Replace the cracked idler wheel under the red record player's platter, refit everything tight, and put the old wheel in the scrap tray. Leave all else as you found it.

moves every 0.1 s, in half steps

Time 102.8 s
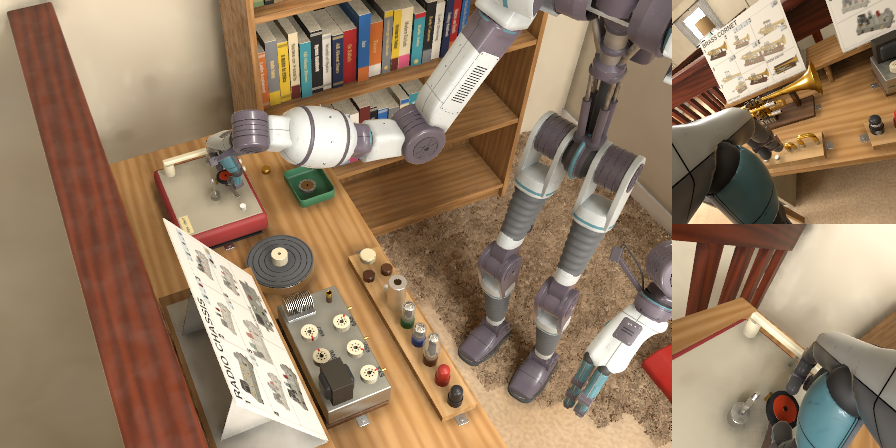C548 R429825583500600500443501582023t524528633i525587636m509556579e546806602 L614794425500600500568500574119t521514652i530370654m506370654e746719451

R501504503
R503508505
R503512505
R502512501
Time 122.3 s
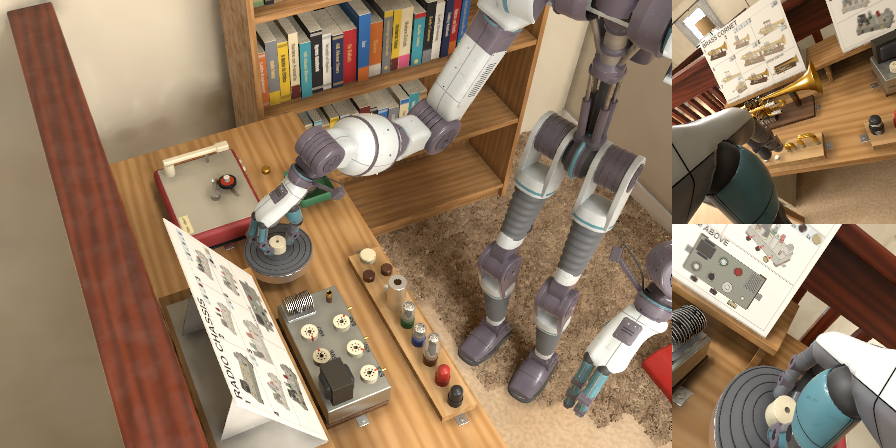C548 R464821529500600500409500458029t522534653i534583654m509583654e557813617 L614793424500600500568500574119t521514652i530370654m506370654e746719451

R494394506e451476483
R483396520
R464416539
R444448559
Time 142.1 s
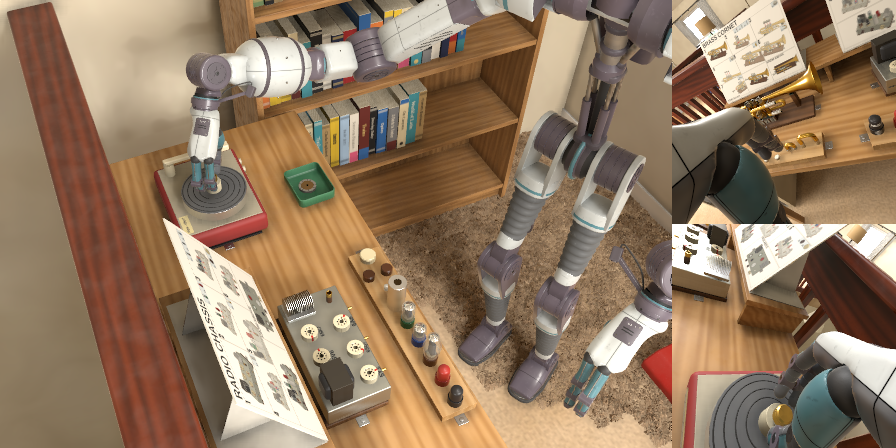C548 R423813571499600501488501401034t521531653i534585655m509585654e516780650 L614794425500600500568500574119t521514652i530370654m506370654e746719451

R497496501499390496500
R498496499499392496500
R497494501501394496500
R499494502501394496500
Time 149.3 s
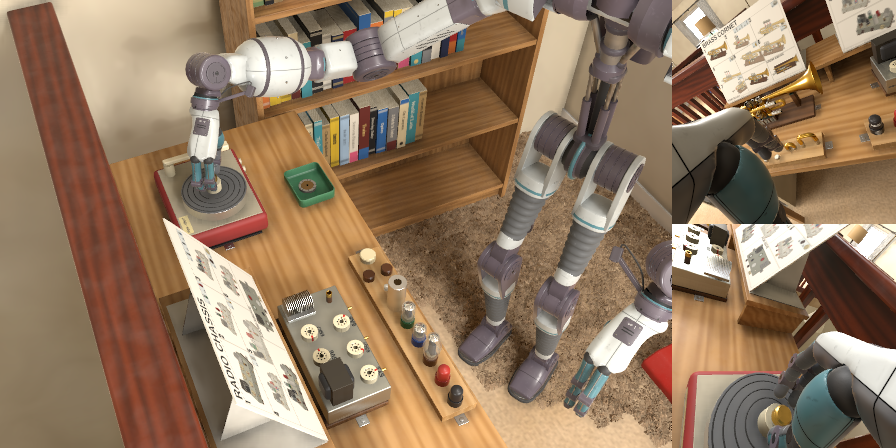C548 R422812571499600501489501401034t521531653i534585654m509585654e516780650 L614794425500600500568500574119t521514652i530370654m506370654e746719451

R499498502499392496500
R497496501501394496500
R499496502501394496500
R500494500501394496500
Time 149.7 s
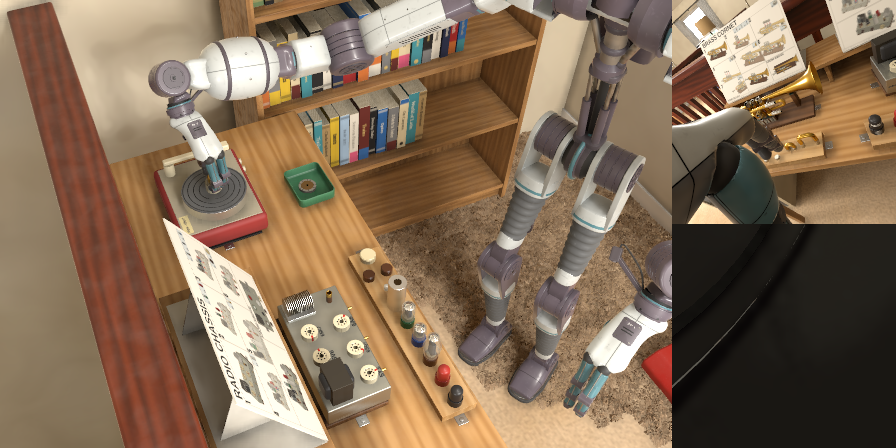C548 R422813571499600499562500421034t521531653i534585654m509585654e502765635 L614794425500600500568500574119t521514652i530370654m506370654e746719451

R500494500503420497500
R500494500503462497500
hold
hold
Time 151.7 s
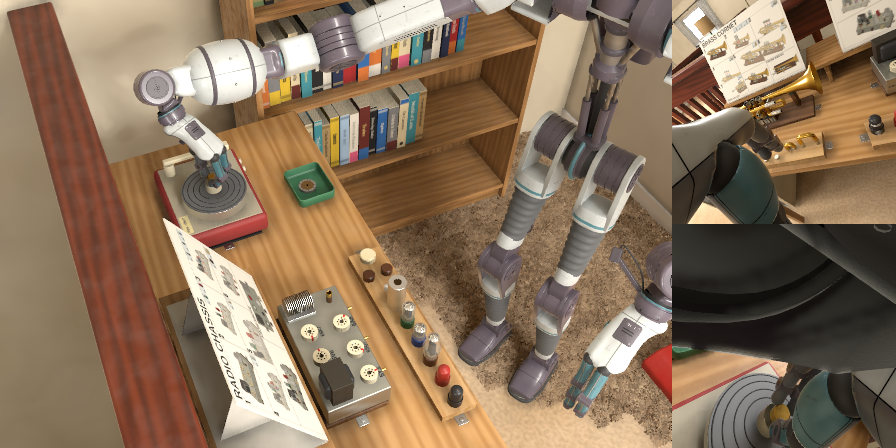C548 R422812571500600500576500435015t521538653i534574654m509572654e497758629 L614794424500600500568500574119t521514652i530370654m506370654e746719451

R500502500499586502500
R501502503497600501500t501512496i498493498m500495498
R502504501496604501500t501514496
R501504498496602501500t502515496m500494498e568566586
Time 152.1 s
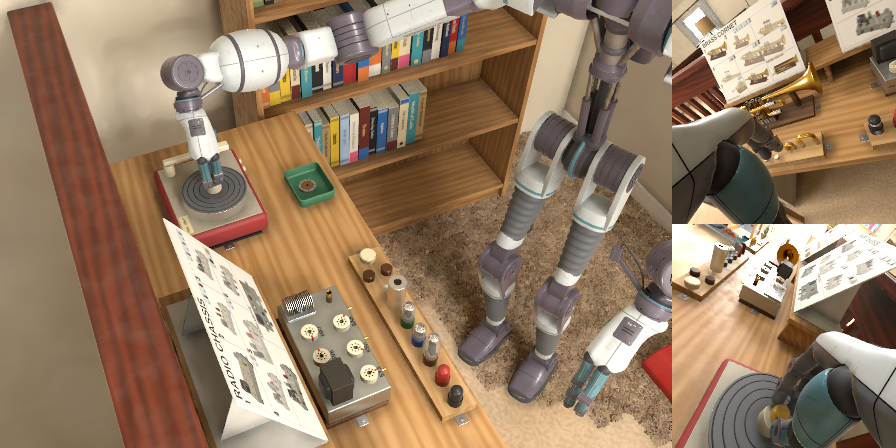C548 R422812571501600501515501401014t521538653i534574654m509572654e506768649 L614794425500600500568500574119t521514652i530370654m506370654e746719451

R501502496497602503500t502515496i499493498e580584546
R501504498497604503500e583588524
R501502498497602503500
R503504499499600504500e562560504
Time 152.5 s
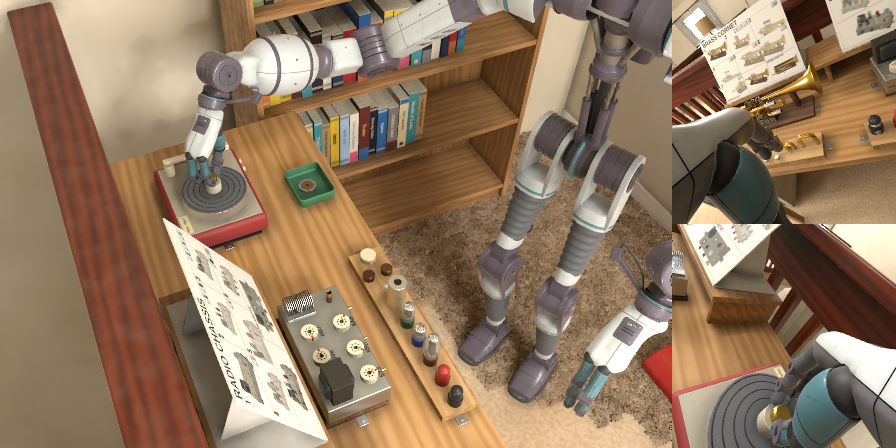C548 R422812572501600500452501412014t520538653i534573654m509572654e521783656 L614794425500600500568500574119t521514652i530370654m506370654e746719451

R503504497499600502500
R501502496499602502500
R501502496501606503500
R501502496501610503500e530550403
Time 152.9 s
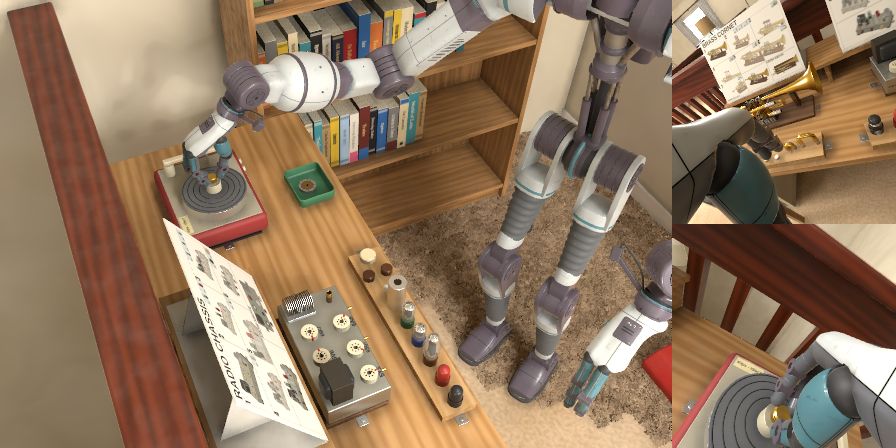C548 R422812572502600499403501476014t520538653i534573654m509572654e530794648 L614794425500600500568500574119t521514652i530370654m506370654e746719451

R501502496501614503500
R501502496504614501500
R499502496504614501500
R499502496504614501500
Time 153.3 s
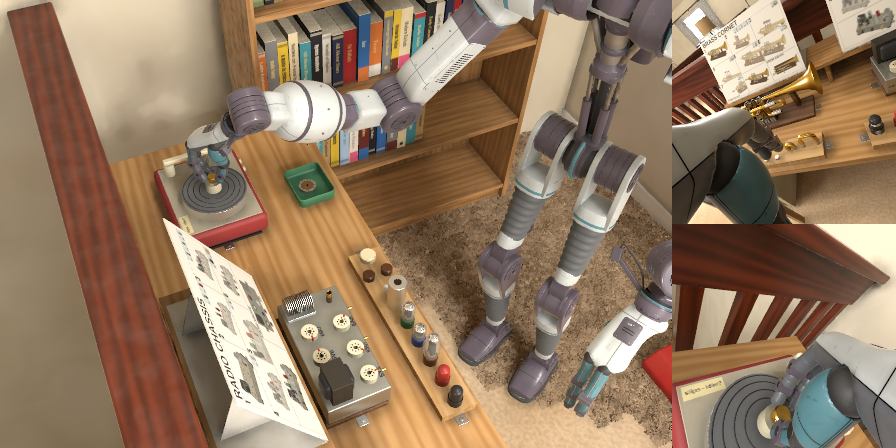C548 R422812572501600497411502546014t520538653i534573654m509572654e533799623 L614794425500600500568500574119t521514652i530370654m506370654e746719451

R499502496504614499500e472468368
R499500497504614499500e467452360
R499500497504590499500e479456375
R499500496506546500500t504516495i499495498m499494497
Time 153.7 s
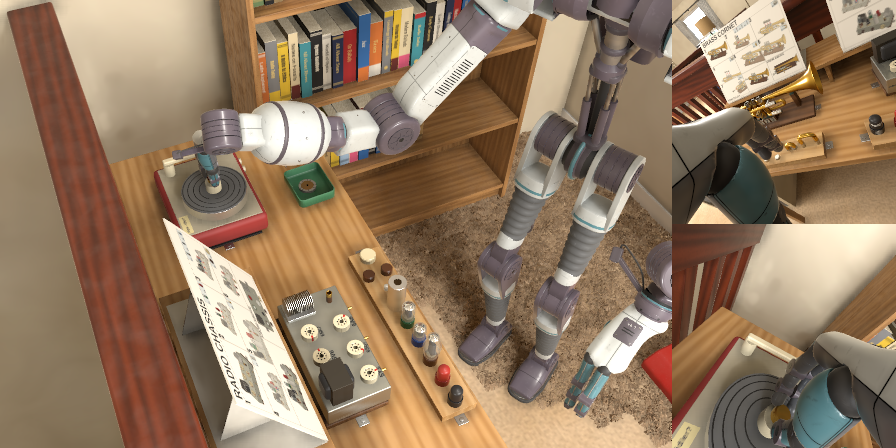C548 R422813572500600498471502596014t519539653i534573654m509573654e529793596 L614794424500600500568500574119t521514652i530370654m506370654e746719451

hold
R498500499503502499500
hold
R498500499
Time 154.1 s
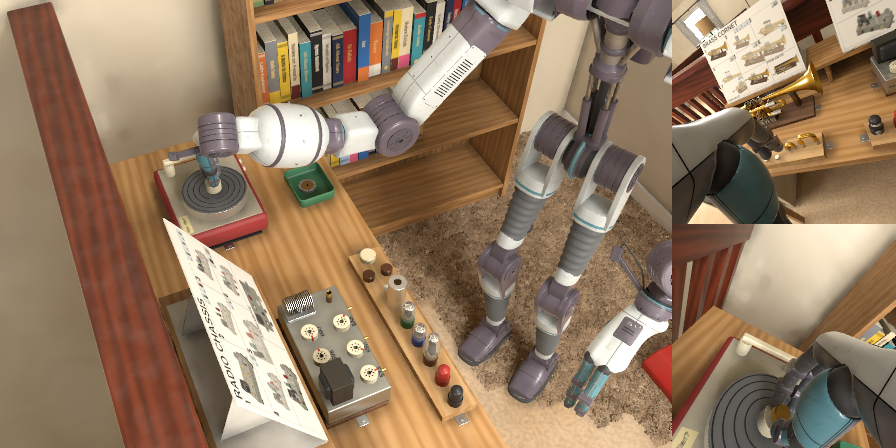C548 R423813572500600499473501596014t520539653i534574654m508572654e528791593 L614793425500600500568500574119t521514652i530370654m506370654e746719451

Rt502507499i499496499m500496499
R498500499500496500500t500500501i500500501m500499500e506502487
R498500499500494500500t500499500i500501500m500501500e509504486
R498502499500492500500
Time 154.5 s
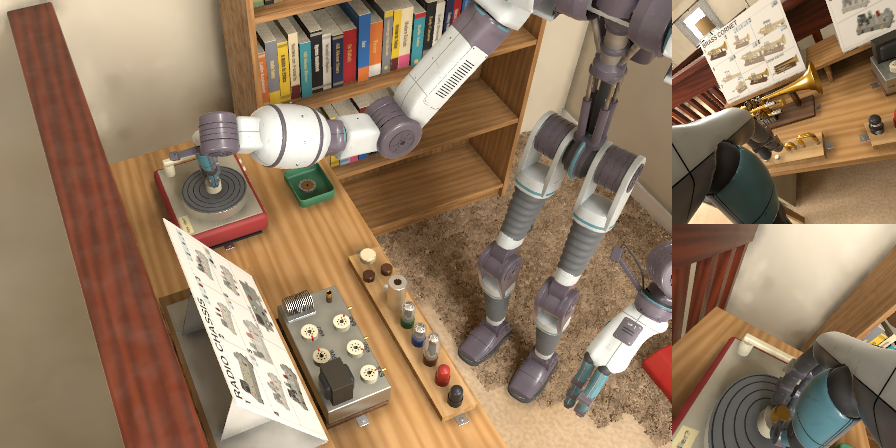C548 R422813572500600499472501596017t520537653i534575655m508574655e529792592 L614794425500600500568500574119t521514652i530370654m506370654e746719451

R498502499502480501500t500500499i500501499m500501499
R498500499502462501500t500499500i500502500m500501500
R500500500501438498500t501495500i500505500m500505500
R500502500501412498500t501492500i500509500m500512500
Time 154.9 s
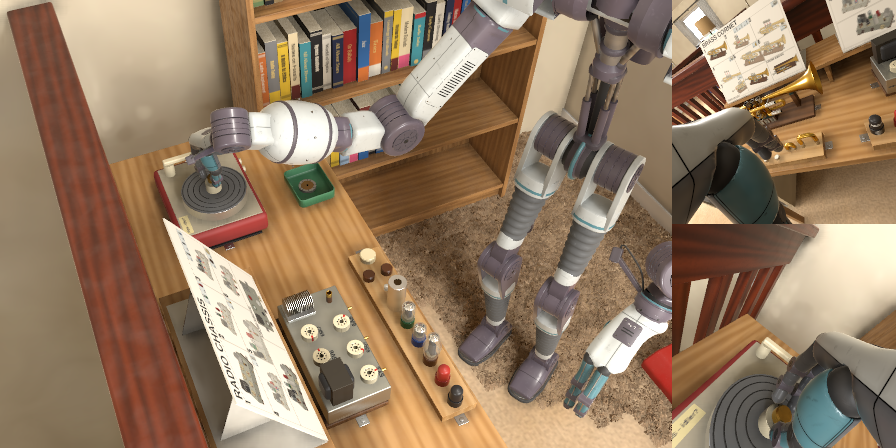C548 R422813572501600500440500580024t520534653i534579654m508578654e532796599 L614794424500600500568500574119t521514652i530370654m506370654e746719451

R502502501498394499500t501494500m501512500e528540617
R501500503498388499500t501498500m501505500
R501498503498388499500t501501500
R500500500496388499500
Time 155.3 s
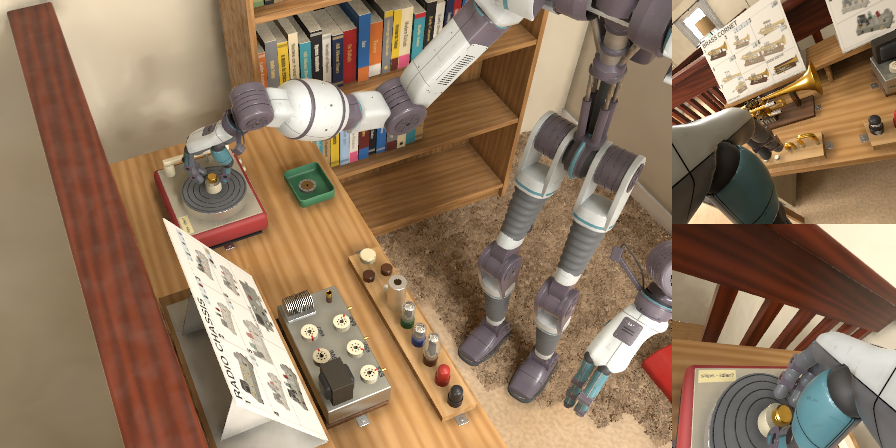C548 R422813572501600502401501513035t521530653i534585654m509586654e536802623 L614793425500600500568500574119t521514652i530370654m506370654e746719451

R500502500496388499500e491482621
R499500502496388499500
R499498504494390498500
R499500504495392496500
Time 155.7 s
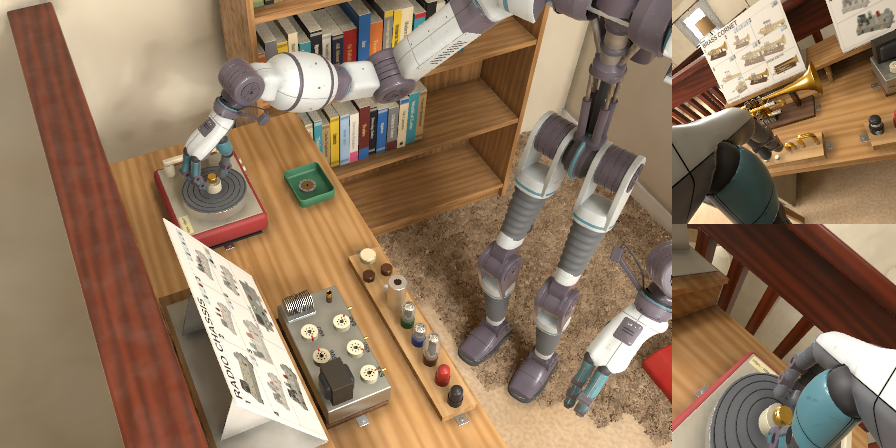C548 R423812572500600502422501437034t522531653i534585654m509585654e531795646 L614794425500600500568500574119t521514652i530370654m506370654e746719451

R497500501495394496500e446442541
R497500501497394497500
R497498501497394497500e432438488
R497498501497392495500
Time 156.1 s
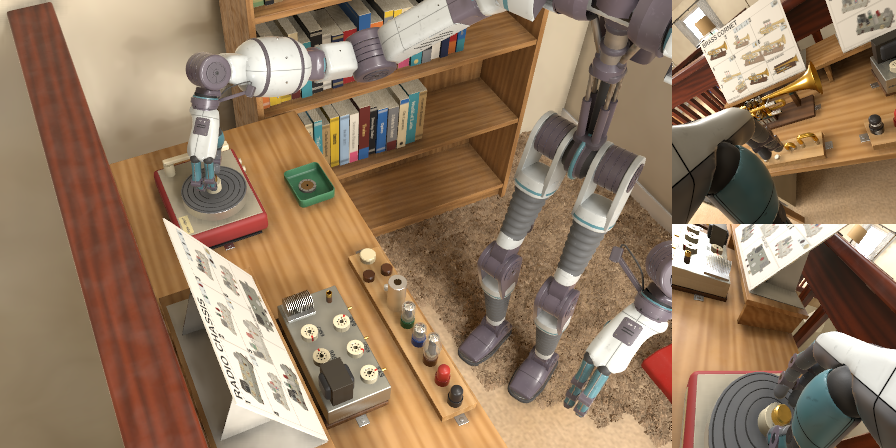C548 R423812571499600501488501401034t522531653i534585654m509585654e518782651 L614794425500600500568500574119t521514652i530370654m506370654e746719451

R500498500497390495500
R497496501499390496500
R499496502501392496500
R499496502501394496500
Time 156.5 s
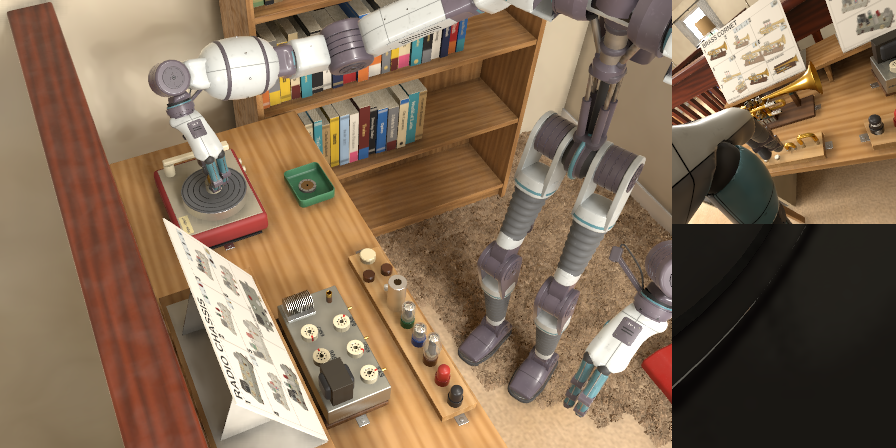C548 R422812571499600499562500422034t522531653i534585654m509585654e503767638 L614794425500600500568500574119t521514652i530370654m506370654e746719451

R500494500501404496500
R500494500503442497500
R500494500503478499500
R501498503503496499500
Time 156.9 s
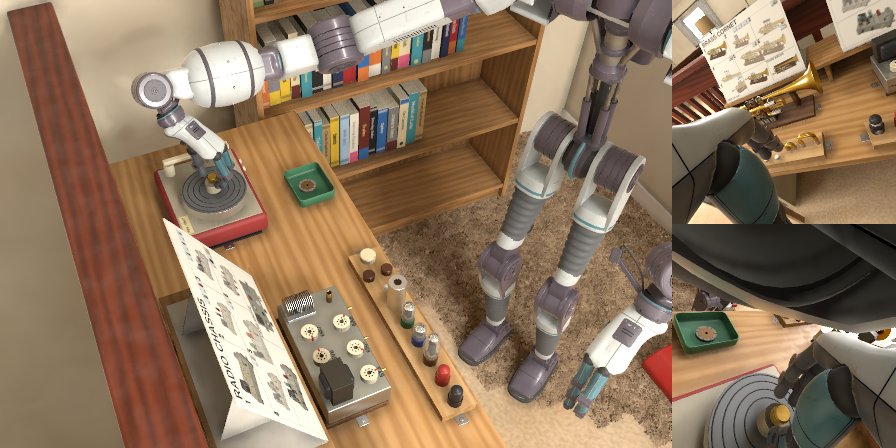C548 R422812571500600499586499449034t522531653i534585654m509585654e496757626 L614794424500600500568500574119t521514652i530370654m506370654e746719451

hold
Rt500501500i499499500m500499500
Rt500504500i499496500m500496500
Ri500496500m500496500
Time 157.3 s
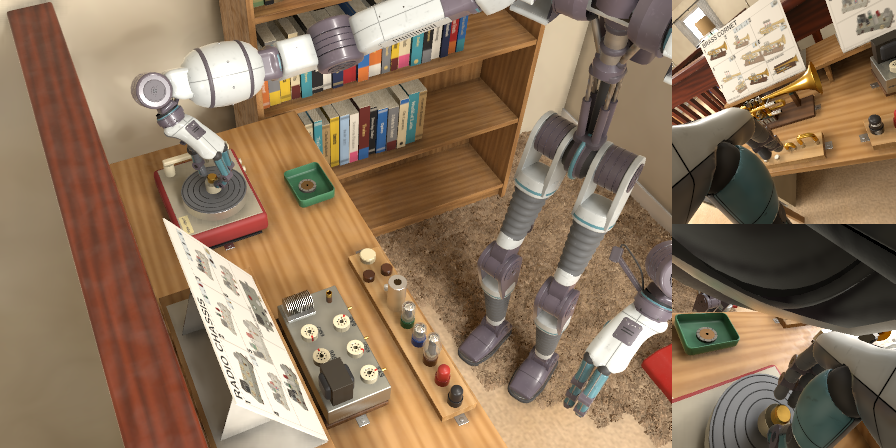C548 R422812571500600499586499449031t522532653i533583654m509584654e496757626 L614794425500600500568500574119t521514652i530370654m506370654e746719451

R500500500t500503500i500496500m500496500
Rt500503500i500496500m500496500
Ri500496500m500496500
Rt500503500i500496500m500495500
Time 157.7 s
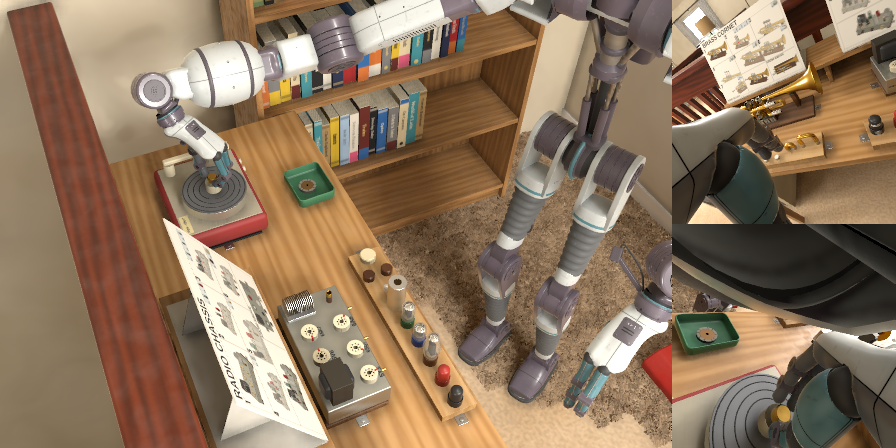C548 R422812571500600499586499449021t522536653i534577654m509578654e496757626 L614794425500600500568500574119t521514652i530370654m506370654e746719451

Rt500503500i500496500m500495500
Rt500499500i500496500m500495500
Ri500496500m499500500
Rt500504499i500499499m500499499
Rt500511498i499497499m500496498
Rt500512497i499496498m500495498
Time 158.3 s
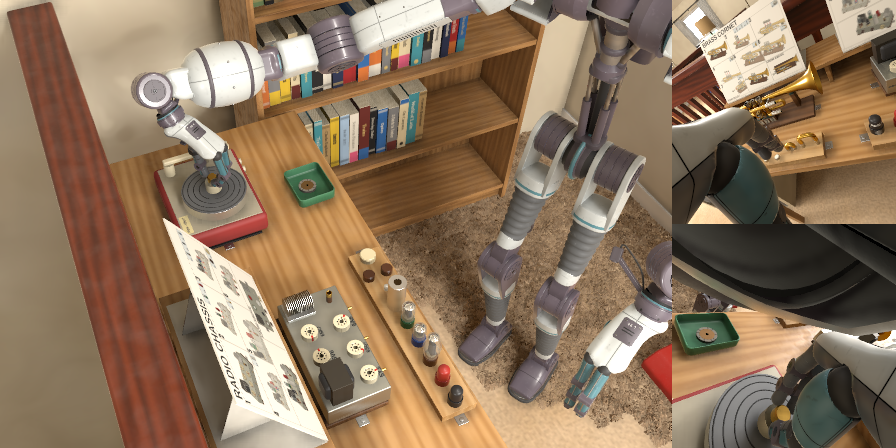C548 R422812571500600500586499449016t522538653i534574654m509575654e496757626 L614794425500600500568500574119t521514652i530370654m506370654e746719451

hold
R500500500500506500500i499494498m499494498
R500500500500524500500e507508530
R500502500500548500500t501510498e516518560
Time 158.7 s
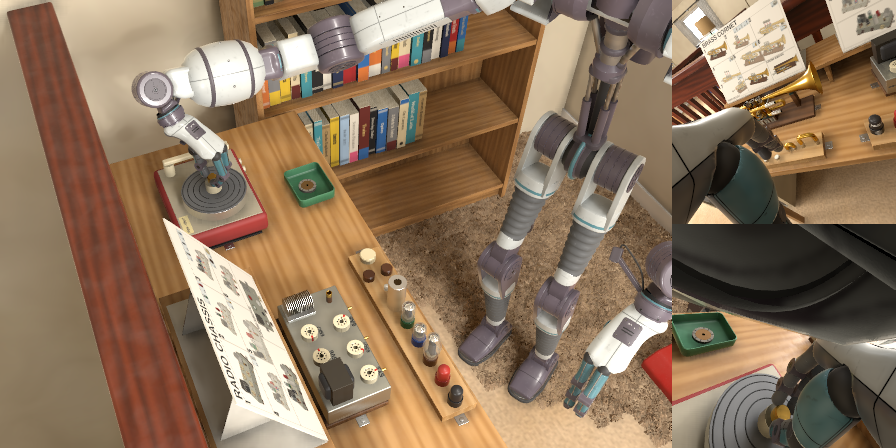C548 R422812571500600500582499442015t522539653i534574654m509574654e497757628 L614794424500600500568500574119t521514652i530370654m506370654e746719451

R500502500499574502500
R500504500499594502500t501513497i499494498m500494498e548554603
R500504500497602501500t501515496i499493498m500494497
R500504500496604501500m500493497
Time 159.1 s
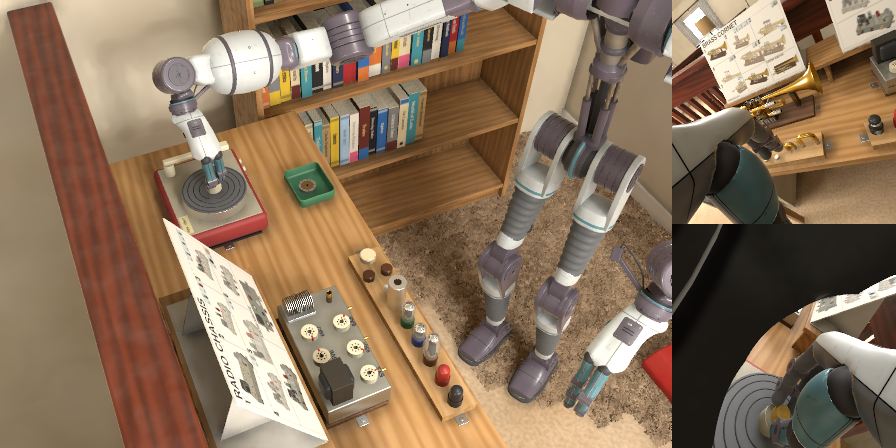C548 R422812572500600502533502406014t522539653i534573654m509573654e505766647 L614794425500600500568500574119t521514652i530370654m506370654e746719451

R501504498495602503500e576580561
R501504498497602503500e583590530
R501504498497604503500
R499504497497602503500e566564510
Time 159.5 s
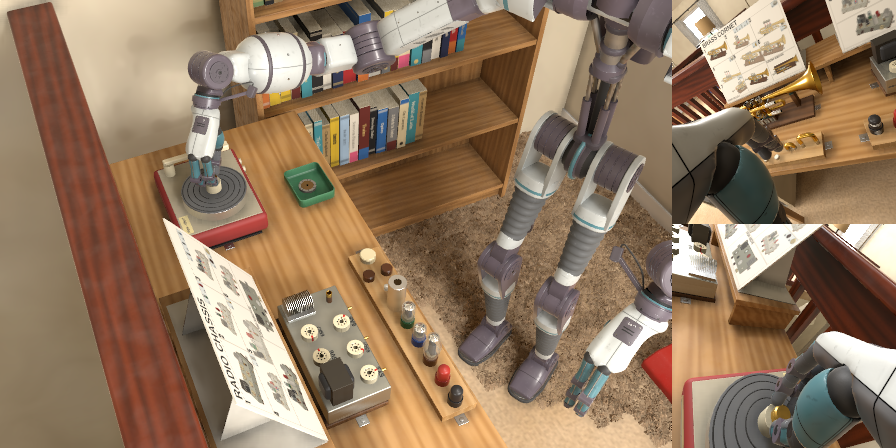C548 R422812572501600501461501408014t521538653i534572654m509573654e520781656 L614794425500600500568500574119t521514652i530370654m506370654e746719451

R501504498499600504500
R501504498499602502500
R499504497499604502500e543558441
R499504497501608503500
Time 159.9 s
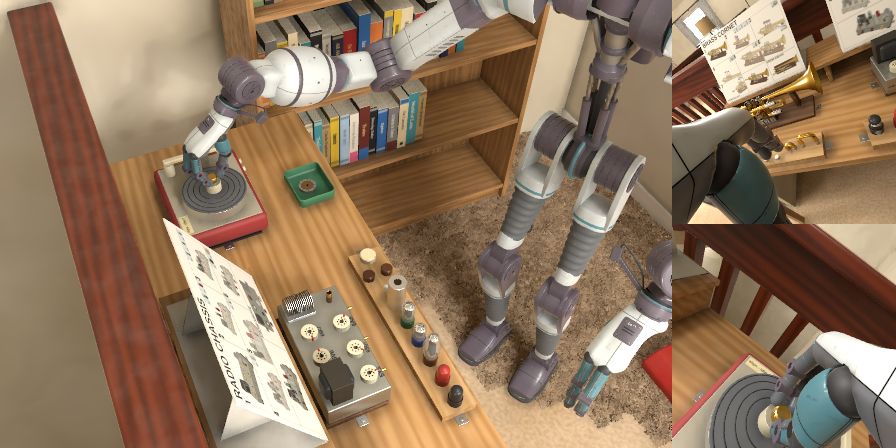C548 R422812572502600499409501458014t521539653i534572654m509573654e530793650 L614794425500600500568500574119t521514652i530370654m506370654e746719451

R501504498503612503500
R501504498503614503500t503516495
R501504498504614501500
R499502497504614501500
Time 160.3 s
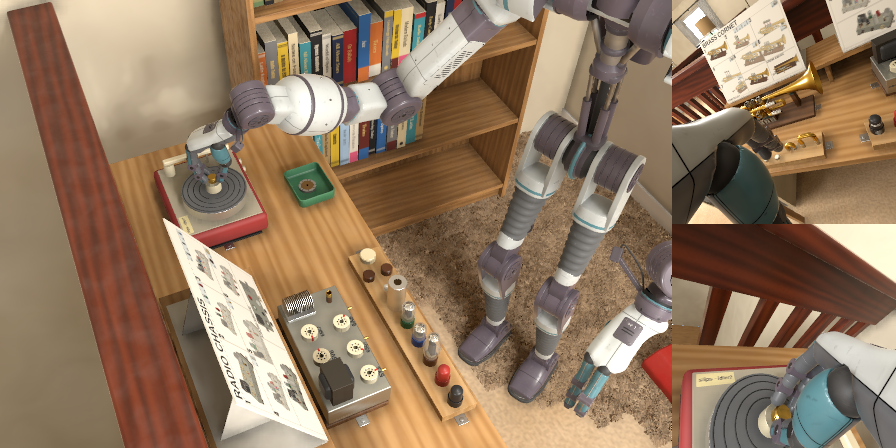C548 R422813572501600498407502537014t521539653i534573654m509573654e533800627 L614794425500600500568500574119t521514652i530370654m506370654e746719451

R499502497504614499500e477476368
R498502499504614499500
R498502499504608499500e476452359
R501502498504568499500
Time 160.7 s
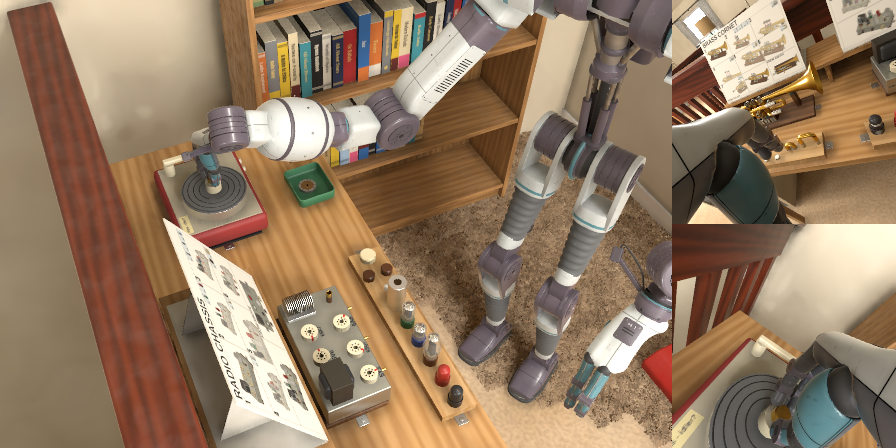C548 R422813572500600497462502593014t521539653i534572654m509573654e529793599 L614794424500600500568500574119t521514652i530370654m506370654e746719451

R501502498504526499500e496484454
Rt504514496
hold
R500502500t503511497i499495498m500494497
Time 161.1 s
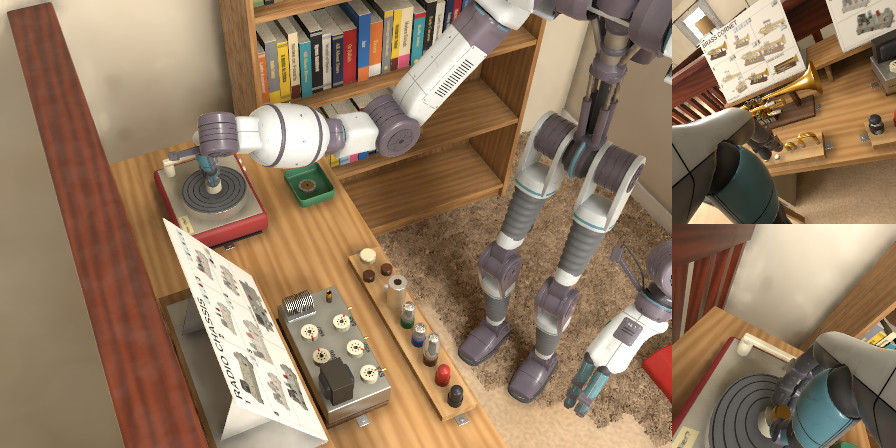C548 R422813572500600499473501596014t522539653i534573654m509574654e529791593 L614794425500600500568500574119t521514652i530370654m506370654e746719451

Rt500504499i500498499m500498499
R500502500503496499500t499500500i500501500m500501500e508502490
R500502500500492500500t499500500m500501500
R500502500500488500500t499500500i500501500m500501500
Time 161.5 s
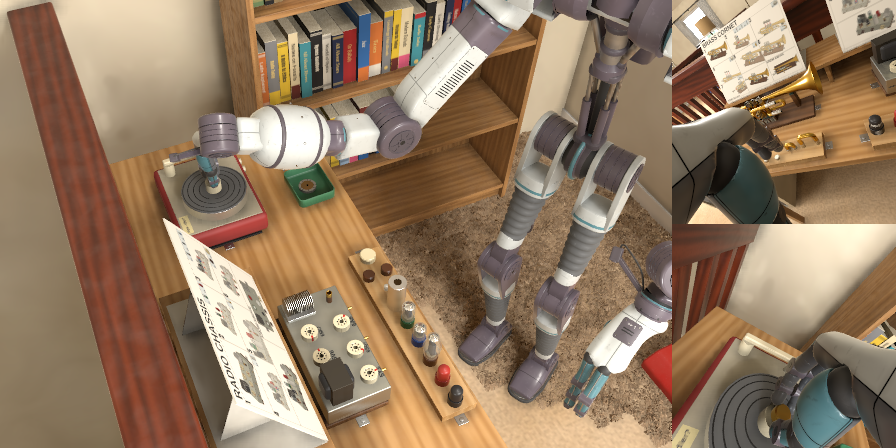C548 R422813572500600500470501595017t521538653i534575654m509575654e530792592 L614794424500600500568500574119t521514652i530370654m506370654e746719451

R500502500500472500500t500499500i500501500m500501500
R498502499500452500500t500497499i500503500m500503500
R499502502500424500500t500493500i500509500m500509500
R499500502500402500500t500493500i499509500m500510500
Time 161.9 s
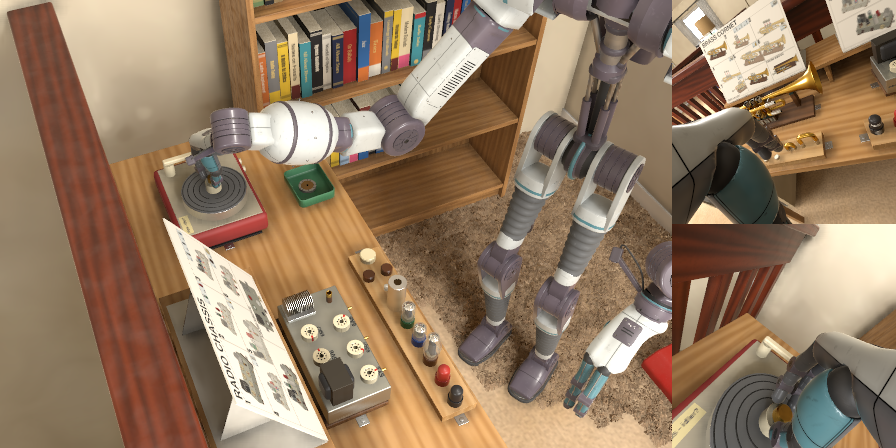C548 R422813572501600500440500580025t521534652i534579654m509579654e533797601 L614794424500600500568500574119t521514652i530370654m506370654e746719451

R501500503500390500500t500496500m500506500e526534625
R502498501498388499500t500500501
R500498500496388499500
R500500500496388499500
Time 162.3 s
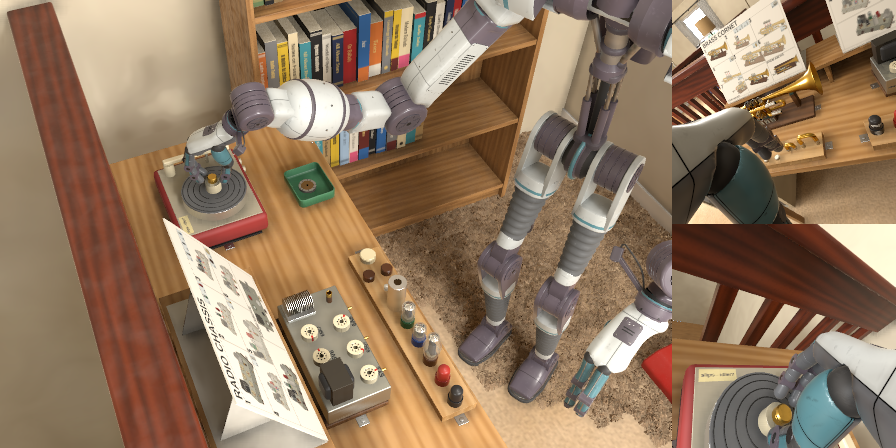C548 R422813572501600502401501513034t521531653i533585654m509586654e536801626 L614793425500600500568500574119t521514652i530370654m506370654e746719451

R500500500496388499500
R499500502496388499500
R497498501494390498500
R497498503495392496500
